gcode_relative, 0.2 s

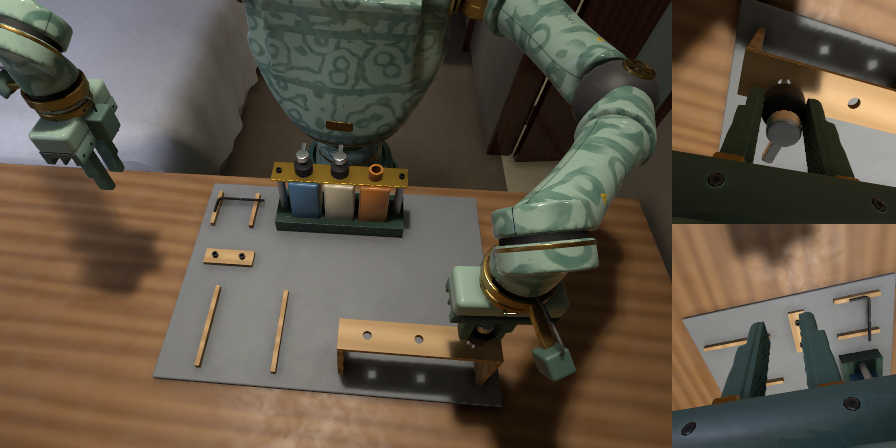R 498 -277 236, 1 -1 -100, -100 -9 -1, 25. L 623 257 175, 0 1 -100, 13 -99 -1, 31. Base. Camera 853 119 695, -57 -11 -82, -17 99 -1

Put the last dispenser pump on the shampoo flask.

T2 G91 G1 X-0.2 Y-0.9 Z49.4 A0.0 B-0.1 C15.5 S0.0
